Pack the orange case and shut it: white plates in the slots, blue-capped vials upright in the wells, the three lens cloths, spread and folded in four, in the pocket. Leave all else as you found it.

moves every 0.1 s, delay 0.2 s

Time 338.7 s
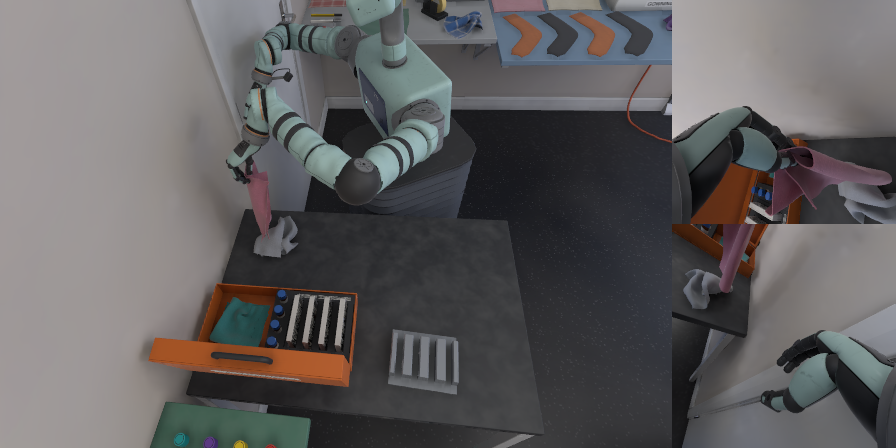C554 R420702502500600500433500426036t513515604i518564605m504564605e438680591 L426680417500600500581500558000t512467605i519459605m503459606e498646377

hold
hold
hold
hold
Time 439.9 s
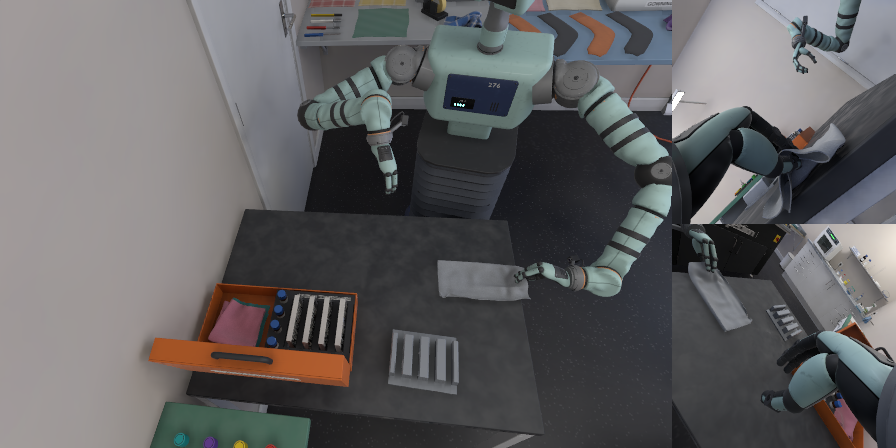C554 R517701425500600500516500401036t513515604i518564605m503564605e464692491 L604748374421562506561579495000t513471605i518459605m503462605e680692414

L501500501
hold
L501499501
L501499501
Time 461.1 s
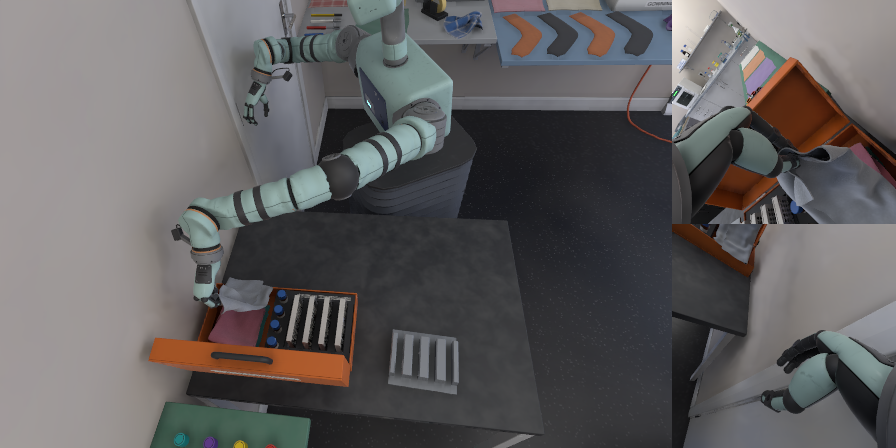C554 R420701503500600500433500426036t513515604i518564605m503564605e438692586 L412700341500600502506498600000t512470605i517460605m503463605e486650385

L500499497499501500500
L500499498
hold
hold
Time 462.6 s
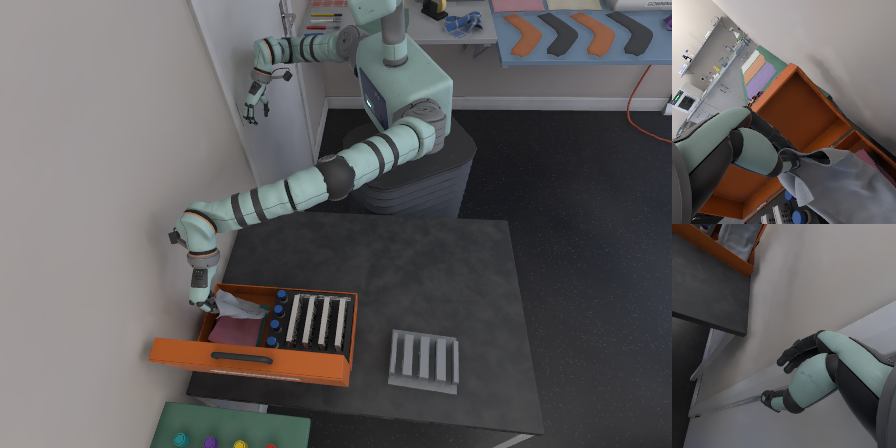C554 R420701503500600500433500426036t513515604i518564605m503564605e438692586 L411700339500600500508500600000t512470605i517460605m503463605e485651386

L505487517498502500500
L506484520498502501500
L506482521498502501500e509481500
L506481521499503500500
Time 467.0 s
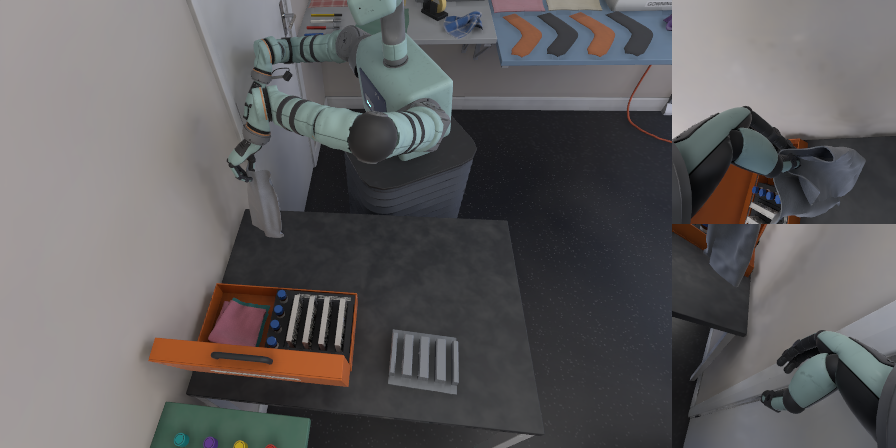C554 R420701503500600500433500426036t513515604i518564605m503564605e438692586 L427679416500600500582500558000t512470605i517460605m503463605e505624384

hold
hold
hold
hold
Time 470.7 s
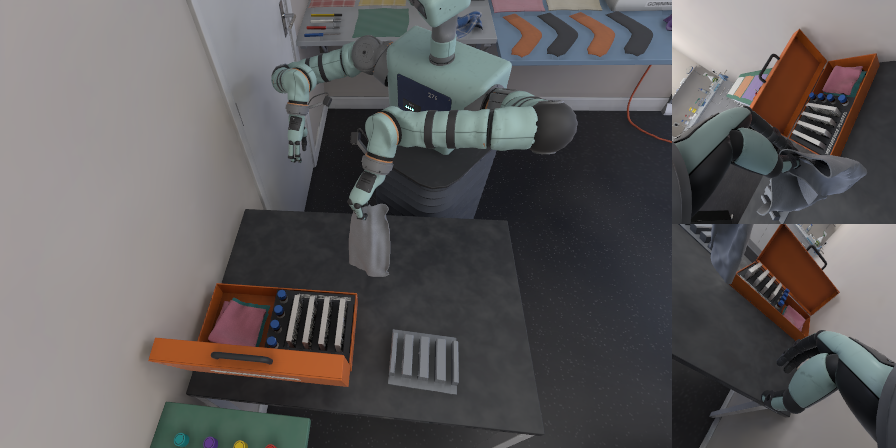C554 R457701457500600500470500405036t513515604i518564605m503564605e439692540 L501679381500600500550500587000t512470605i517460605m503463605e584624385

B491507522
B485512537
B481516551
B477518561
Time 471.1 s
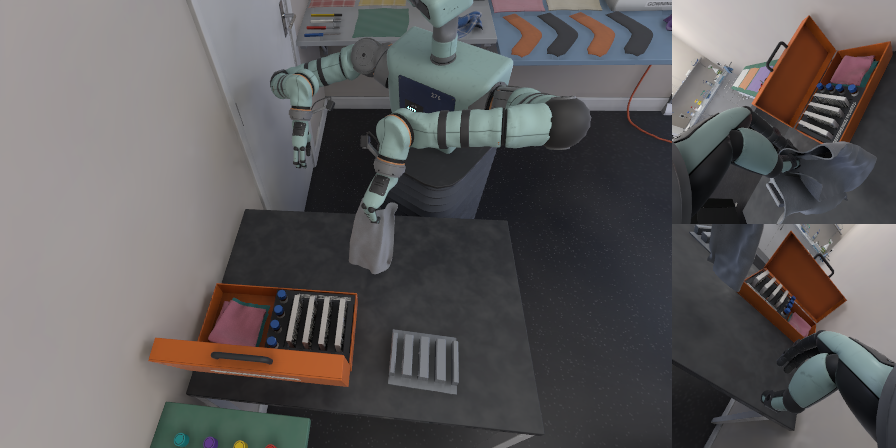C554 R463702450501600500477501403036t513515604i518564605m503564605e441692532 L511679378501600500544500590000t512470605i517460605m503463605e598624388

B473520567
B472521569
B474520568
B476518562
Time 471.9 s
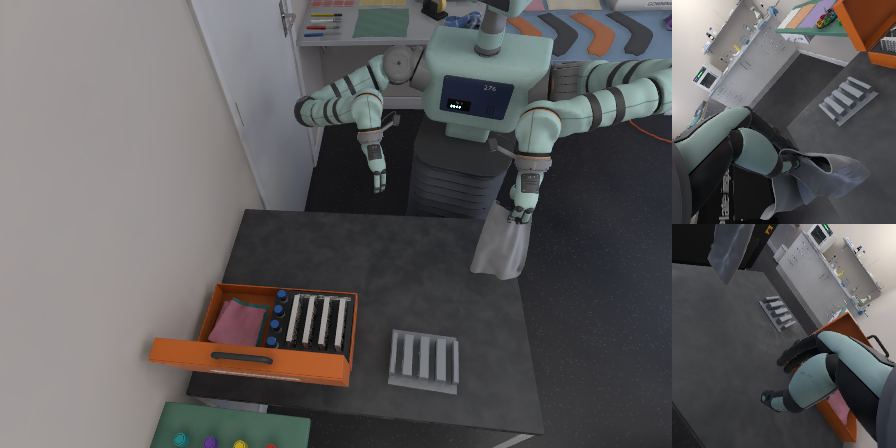C554 R515701425500600500513500401036t513515604i518564605m503564605e463692492 L586679375499600500509500600000t512470605i517460605m503463605e660624413

hold
hold
hold
hold
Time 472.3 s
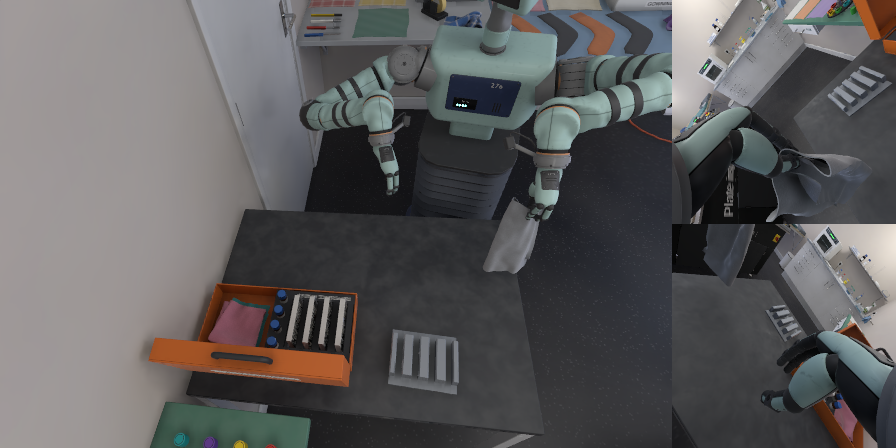C554 R517702423500600501515500401036t513515604i518564605m503564605e465692490 L589679375500600500507500600000t512470605i517460605m503463605e664624416

hold
hold
hold
hold
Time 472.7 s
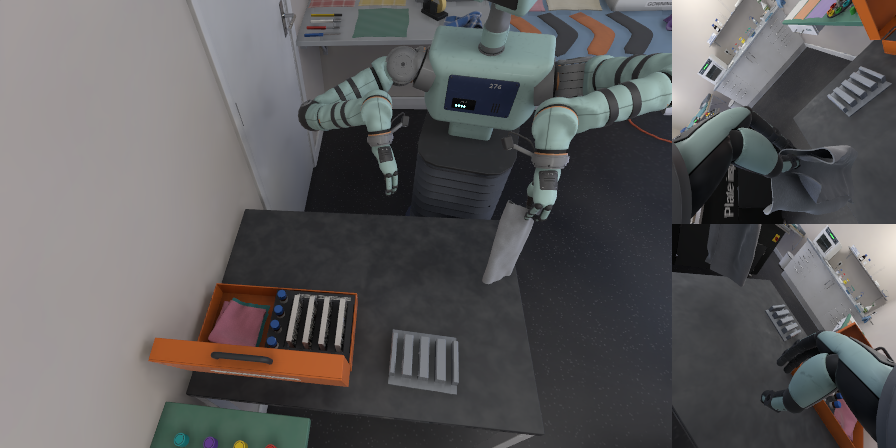C554 R518701424500600500515500401036t513515604i518564605m503564605e465692490 L590679375500600500507500600000t512470605i517460605m503463605e664624416

hold
hold
hold
hold
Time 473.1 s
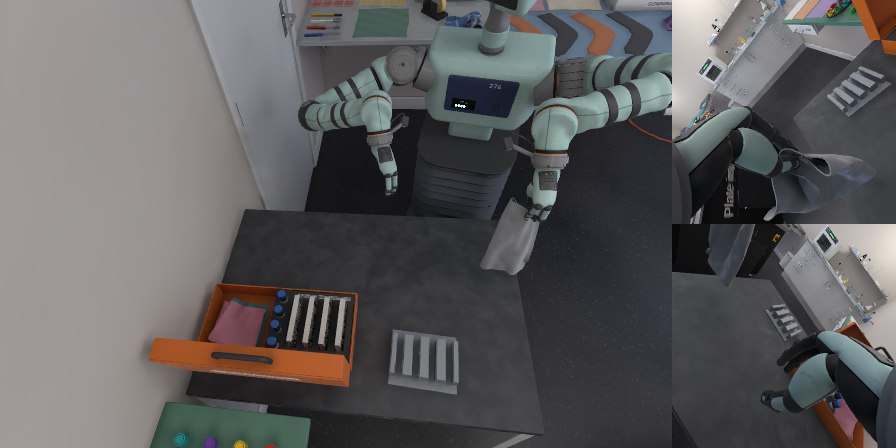C554 R517701424500600500515500401036t513515604i518564605m503564605e465692490 L589679375500600500507500600000t512470605i517460605m503463605e664624416

hold
hold
hold
hold
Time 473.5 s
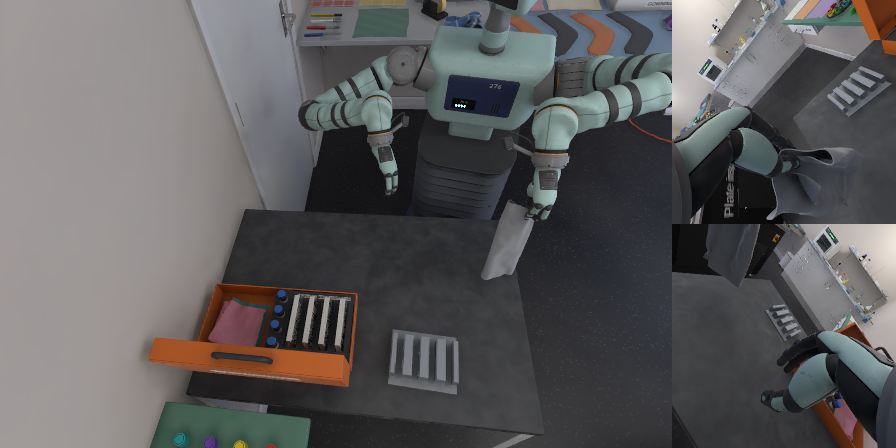C554 R517701424500600500515500401036t513515604i518564605m503564605e465692490 L589679375500600500507500600000t512470605i517460605m503463605e664624416

L503499501500503500500
L506500501500507500500
L508501501500511500500
L509501502500514500500
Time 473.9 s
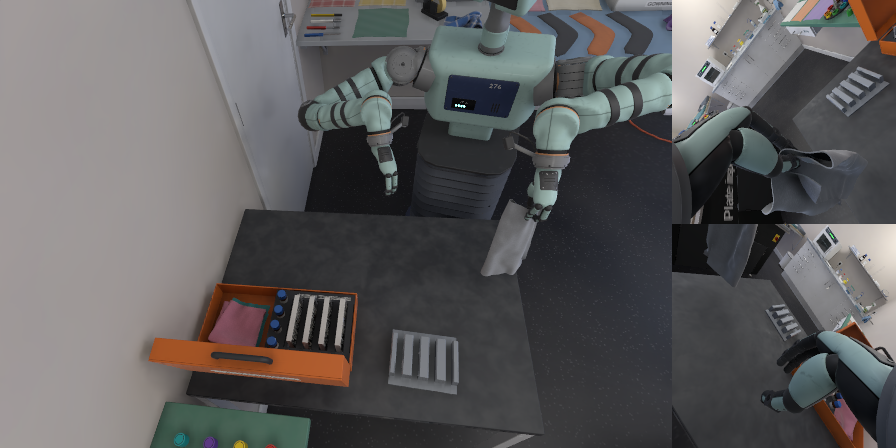C554 R517701424500600500515500401036t513515604i518564605m503564605e465692490 L590679375500600500512500599000t512470605i517460605m503463605e666625416

L510502502500515500500
L511502501500516500500
L510502501500516501500
L510502501500515501500
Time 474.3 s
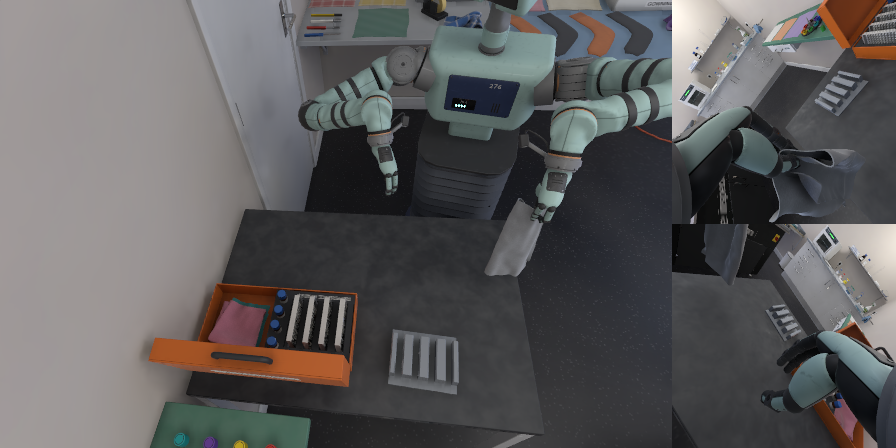C554 R517701424500600500515500401036t513515604i518564605m503564605e465692490 L594681375500600500534500594000t512470605i517460605m503463605e675630416

L510502501500515500500
L510502501500515500500
L510502501500515500500
L510503502500516500500
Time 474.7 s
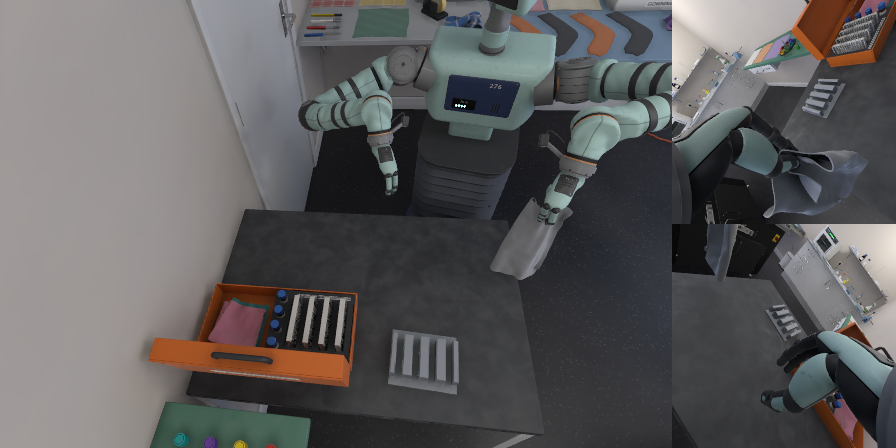C554 R517701424500600500515500401036t513515604i518564605m503564605e465692490 L598682375500600500553500585000t512470605i517460605m503463605e681634418

L510503501500516500500
L510504501501515500500
L509505501501515500500
L509506501500516499500
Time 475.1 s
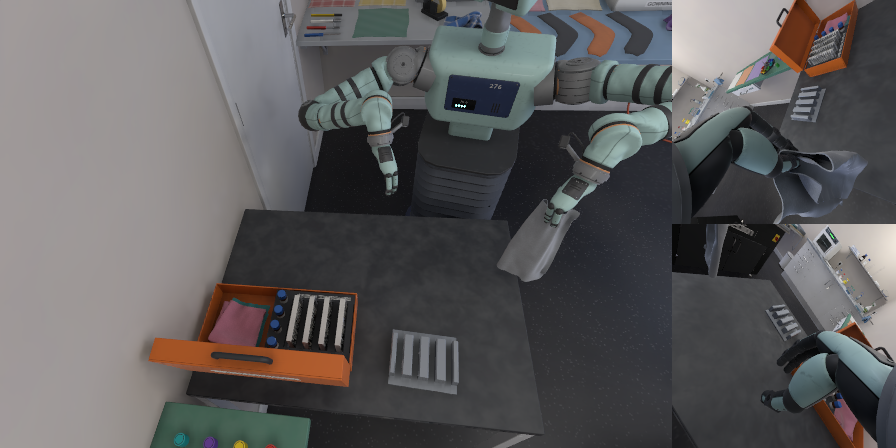C554 R517701424500600500515500401036t513515604i518564605m503564605e465692490 L603684375500600500573500568000t512470605i517460605m503463605e688639420

L509506501500516499500
L509507501501515499500
L509509501501515498500
L509510501501515498500
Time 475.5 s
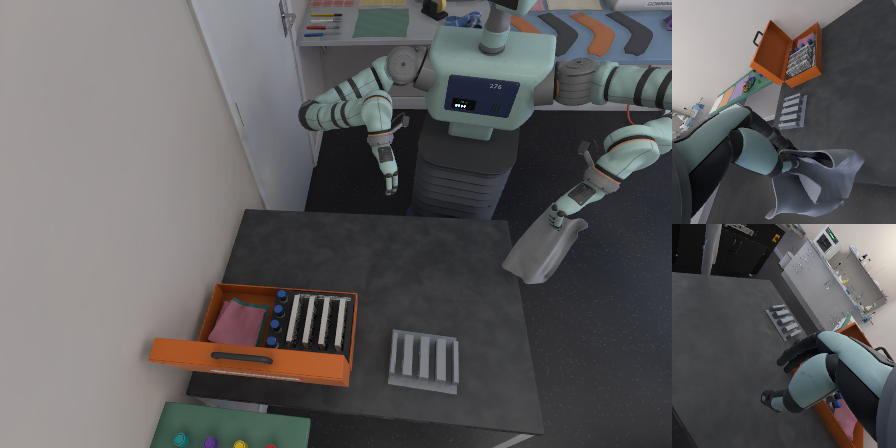C554 R517701424500600500515500401036t513515604i518564605m503564605e465692490 L607688375501600501587499549000t512470605i517460605m503463605e691643421

L509510501500515498500
L509509501500515498500
L508509501501516498500
L507509501501516499500e496504495
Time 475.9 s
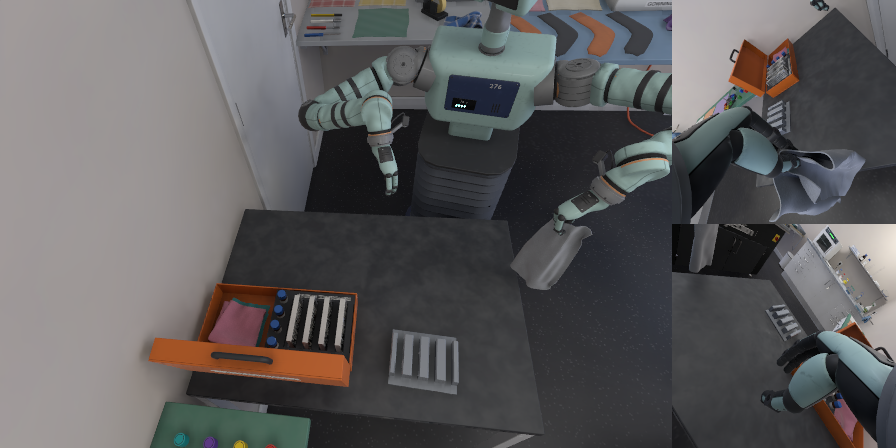C554 R517701424500600500515500401036t513515604i518564605m503564605e465692490 L611693375504600501596496527000t512470605i517460605m503463605e692646420

L505509501500515499500e496504495
L503507502500514498500
L502503502500509499500
L501500501
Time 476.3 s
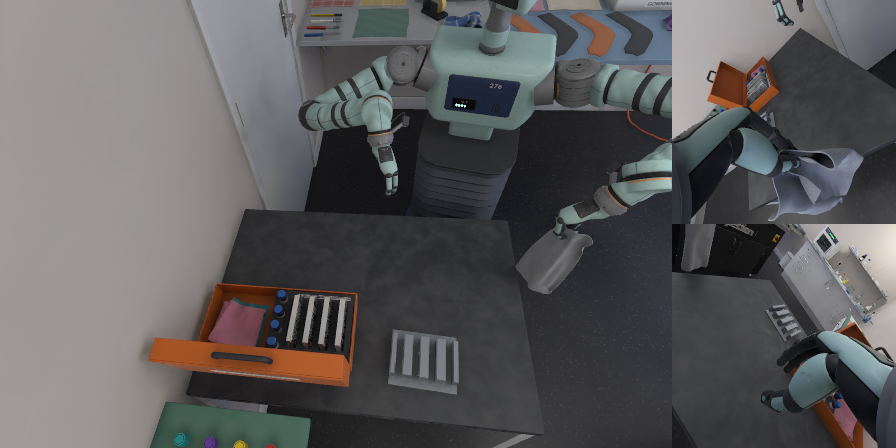C554 R517701424500600500515500401036t513515604i518564605m503564605e465692490 L613697375506600500600494504000t512470605i517460605m503463605e691648418

hold
hold
hold
hold
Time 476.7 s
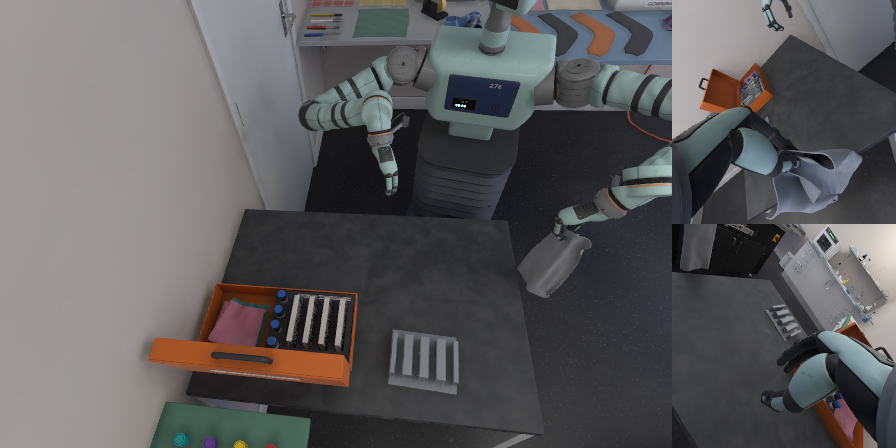C554 R517701424500600500515500401036t513515604i518564605m503564605e465692490 L613697375506600500600494502000t513470605i517460605m503463605e691649418

hold
hold
L496509502500504498500
L492518504500508496500
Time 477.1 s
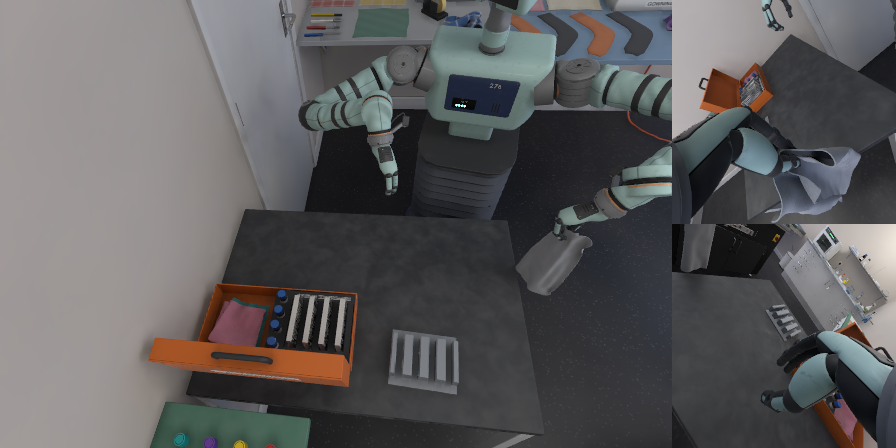C554 R517701424500600500515500401036t513515604i518564605m503564605e465692490 L613697375506600500600494502000t513470605i517460605m503463605e691649418

L485520504500508495500
L478518504500507495500
L473513505499504496500
L471508506499502498500
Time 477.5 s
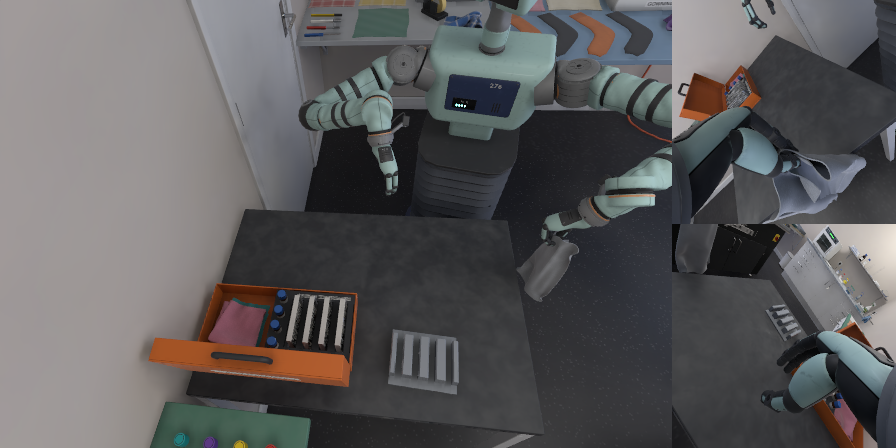C554 R517701424500600500515500401036t513515604i518564605m503564605e465692490 L608705376512599499599488491000t513470605i517460605m503463605e686651414

L471505506499501499500
L471504505499500498500e474499488
L471505505500500498500e471499488
L471507504500500498500
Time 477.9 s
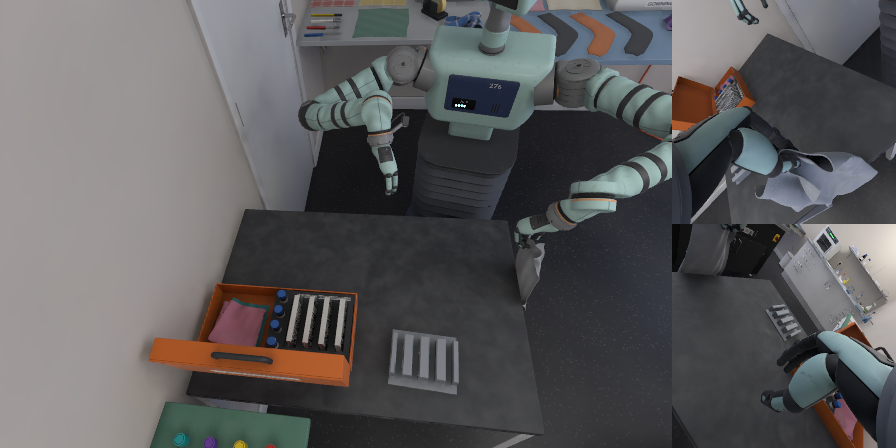C554 R517701424500600500515500401036t513515604i518564605m503564605e465692490 L596710378516599498598484489000t513470605i517460605m503463605e676653408

L472510504499500498500
L473512505499500497500
L473513504499500497500
L474513504499500497500
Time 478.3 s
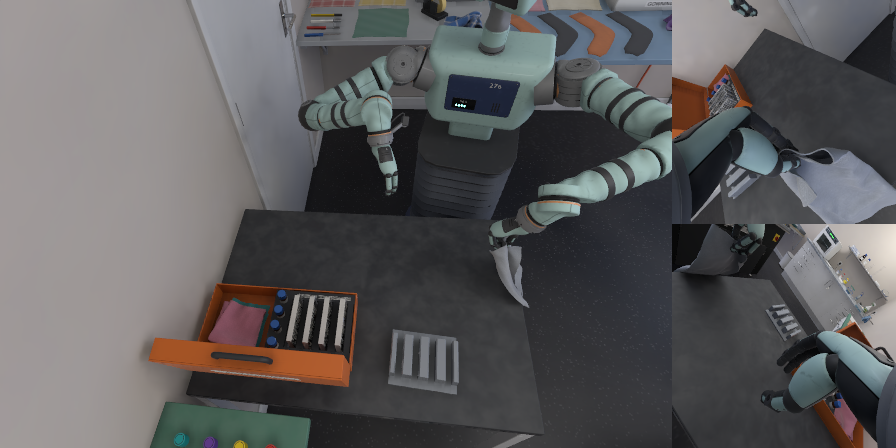C554 R517701424500600500515500401036t513515604i518564605m503564605e465692490 L581715380521598498597479488000t513470605i517460605m503463605e661654402

L475514504499500497500
L475516504499500497500
L476518504499500497500
L478519504499500496500
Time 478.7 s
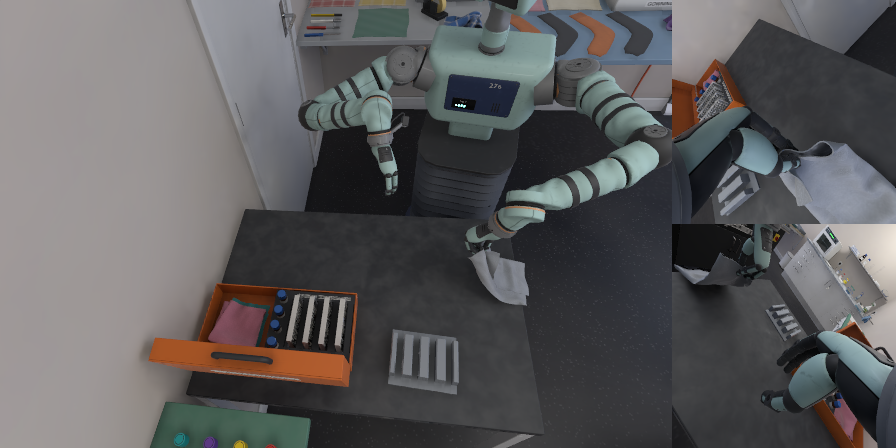C554 R517701424500600500515500401036t513515604i518564605m503564605e465692490 L570722381527596498596473489000t513470605i517460605m503463605e648657400

L479520504499500496500
L480521503498500496500e468509502
L480522503498500495500
L480522503499500494500
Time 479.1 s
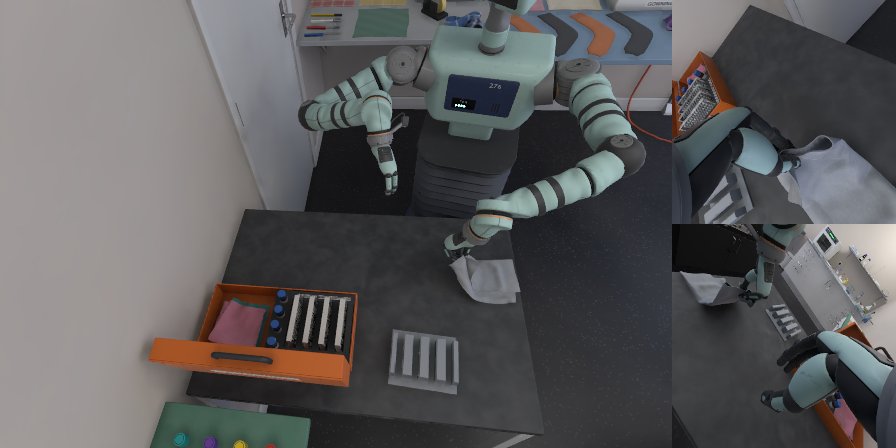C554 R517701424500600500515500401036t513515604i518564605m503564605e465692490 L560731382533594497594467489000t513470605i517460605m503464604e634662400

L481522503499500495500
L483522503499500495500
L486521503499500495500
L488518503498500496500
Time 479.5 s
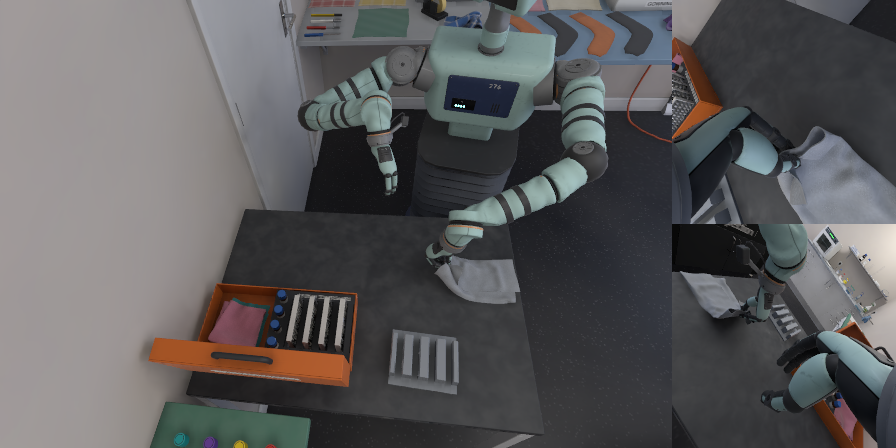C554 R517701424500600500515500401036t513515604i518564605m503564605e465692490 L551742383542591496590458489000t513470605i517460605m503464604e619669404

L491514502498500497500
L495509501499500498500
L498503501
hold
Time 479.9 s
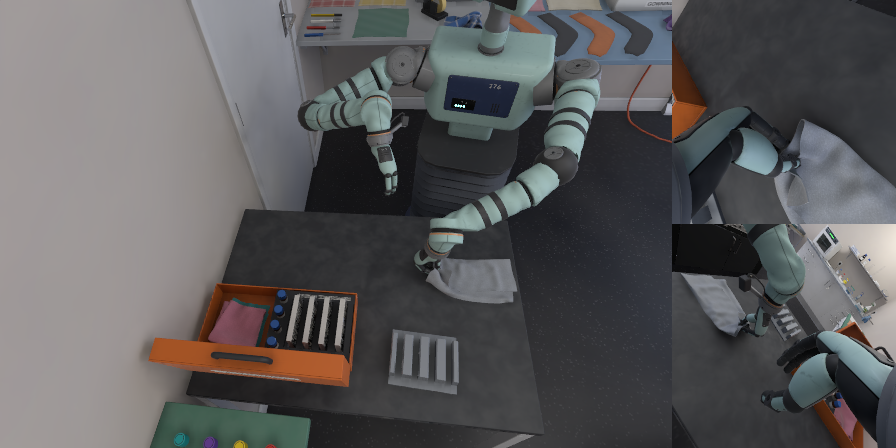C554 R517701424500600500515500401036t513515604i518564605m503564605e465692490 L547748384546588495588453490000t513470605i517460605m503464604e612674407

hold
hold
L501499501
hold
Lt502486494i500506497m501499499
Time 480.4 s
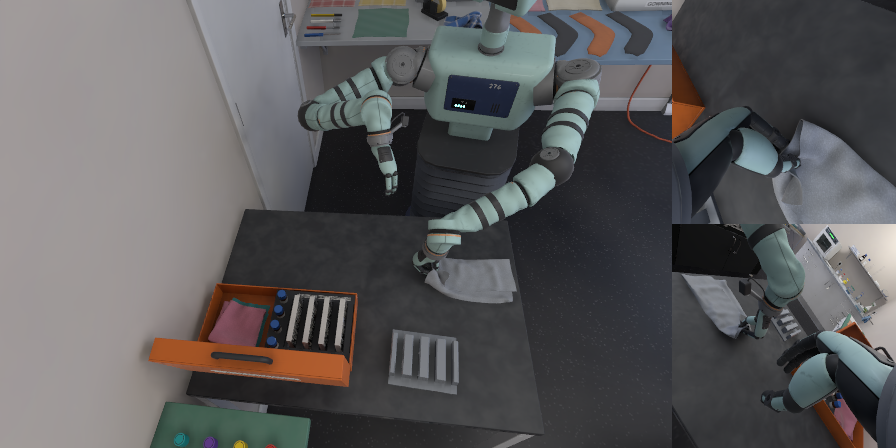C554 R517701424500600500515500401036t513515604i518564605m503564605e465692490 L547749384546588495588453490000t513470605i517460605m503464604e610675408

Lt501500498i501490501m500486501
Lt500511500i500482501m500481501
Lt500514500i500482500m500479501
Li499485500m501487500
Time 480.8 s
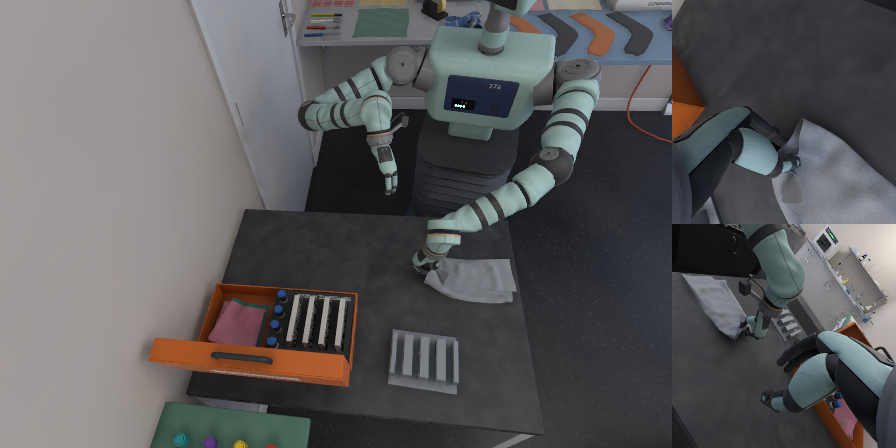C554 R517701424500600500515500401036t513515604i518564605m503564605e465692490 L546749384546588495588453490000t513469603i519456605m503457605e610675408

Li500493500m501493500
Lt500502500
hold
hold
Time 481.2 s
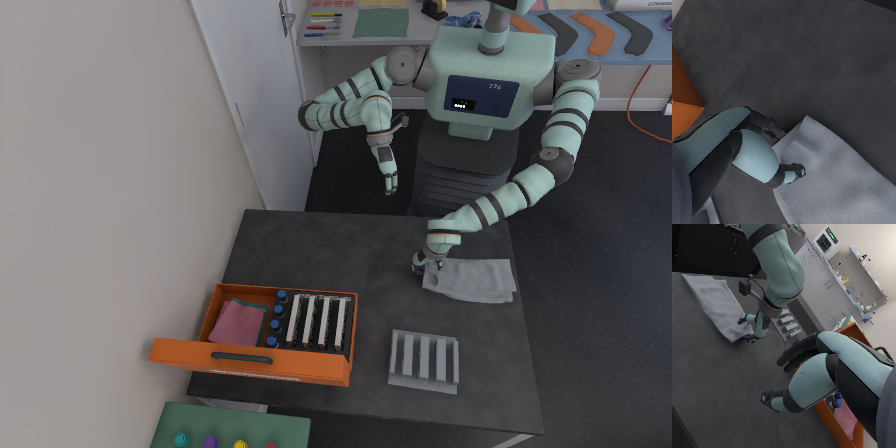C554 R517701424500600500515500401036t513515604i518564605m503564605e465692490 L546749384546588495588453490030t513482604i518439605m503440605e610675408

hold
Li500501500
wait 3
L502498501
hold
L502498501
hold
L502498501
hold
hold
L501498501500500502500
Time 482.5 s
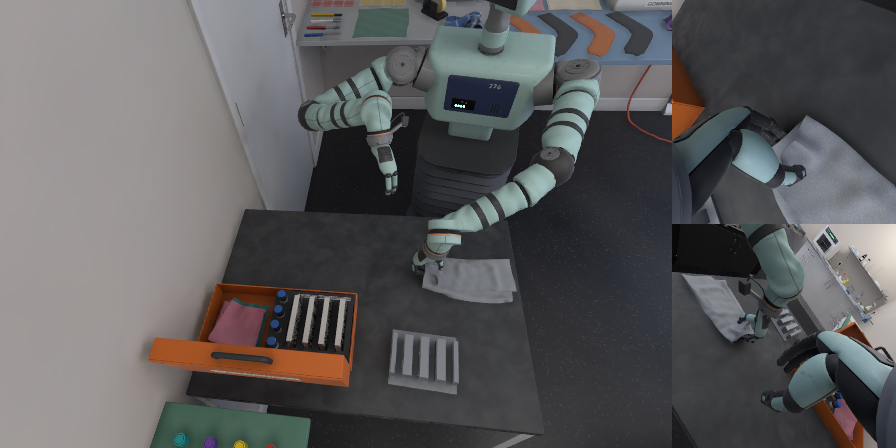C554 R517701424500600500515500401036t513515604i518564605m503564605e465692490 L547749384546588495588453490031t513483604i518440606m504439605e610675408

L500498501500500504500
L499498500501500507500
L498498499501500510500
L497498500501500511500
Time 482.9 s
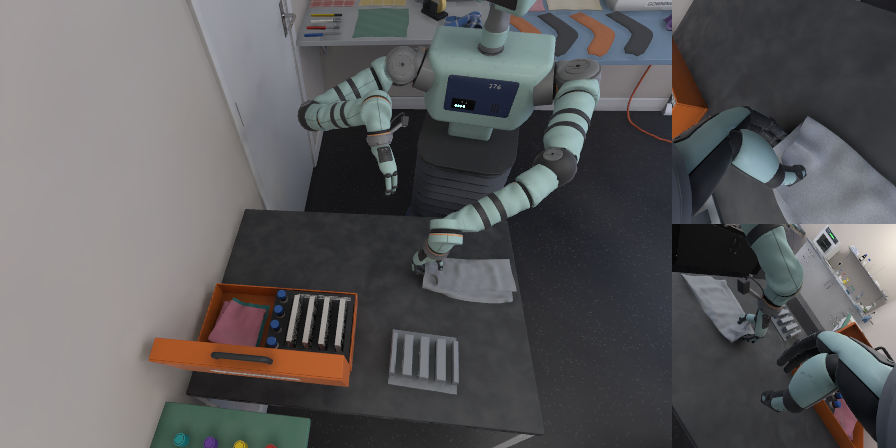C554 R517701424500600500515500401036t513515604i518564605m503564605e465692490 L546749384543590495590457490031t513483604i518440606m504439605e612675408

L497499500501500510500
L496499500501500510500
L495499500501500511500
L495499499502500511500
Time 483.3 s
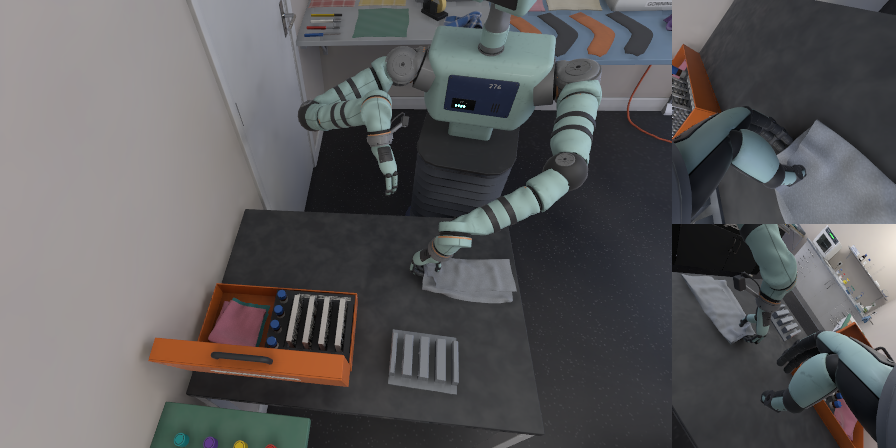C554 R517701424500600500515500401036t513515604i518564605m503564605e465692490 L544749383528596497595471489031t513483604i518440606m504439605e617677405

L495500499502500510500
L495500500501500511500e507508499
L495499500500500511500e507508499
L493498500501500510500
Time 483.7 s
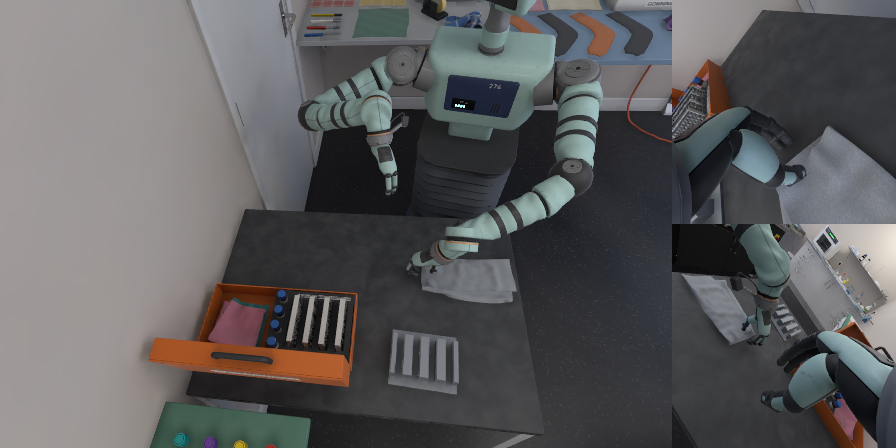C554 R517701424500600500515500401036t513515604i518564605m503564605e465692490 L540750383511599499599489489031t513483604i518440606m504439605e622681404

L490497500501500509500
L489495500501500508500
L491492500501499507500
L496488501500497503500
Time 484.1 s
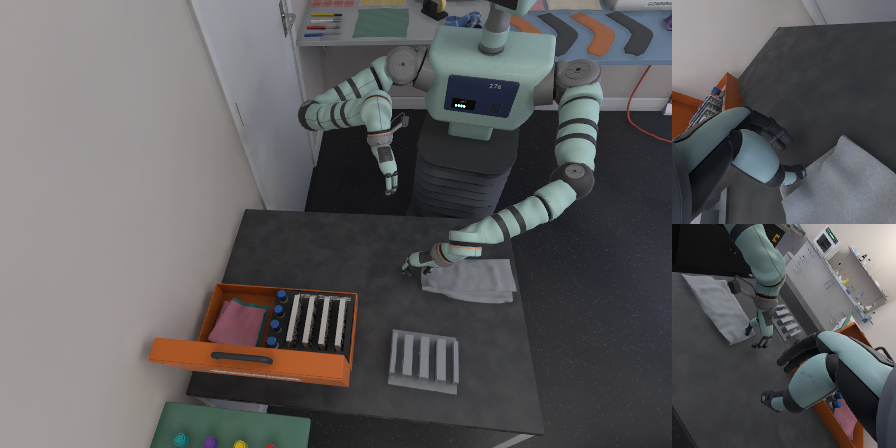C554 R517701424500600500515500401036t513515604i518564605m503564605e465692490 L535749382497600501599503489031t513483604i518440606m504439605e623685405

L500485502500495500500
L502483501500494498500
L503483501500495498500
L503482502500495498500
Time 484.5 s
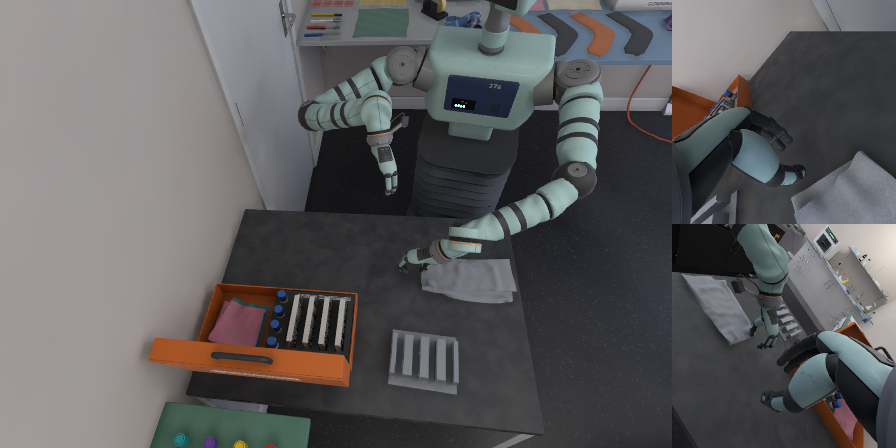C554 R517701424500600500515500401036t513515604i518564605m503564605e465692490 L533744382496600501600504495031t513483604i518440606m504439605e624681403

L503483502500495498500
L502485502500496498500
L502486501500496498500
L502489501500497499500
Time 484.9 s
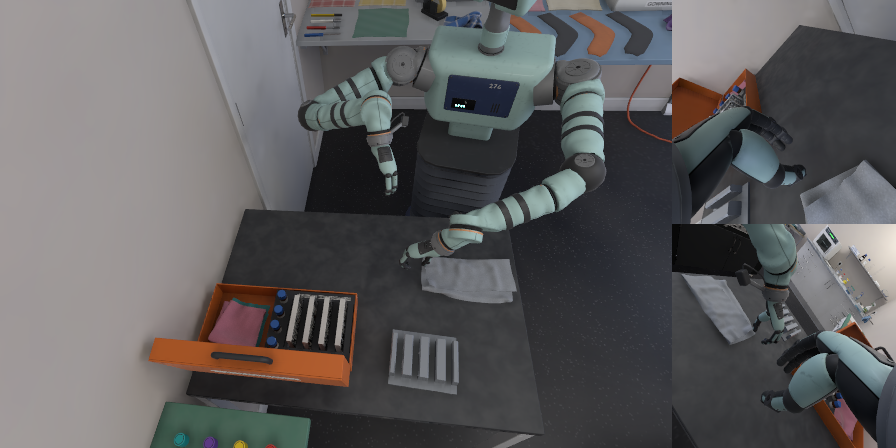C554 R517701424500600500515500401036t513515604i518564605m503564605e465692490 L534737383499600500600501502031t513483604i518440606m504439605e625674402

L502493502500498499500
L502495501
hold
hold
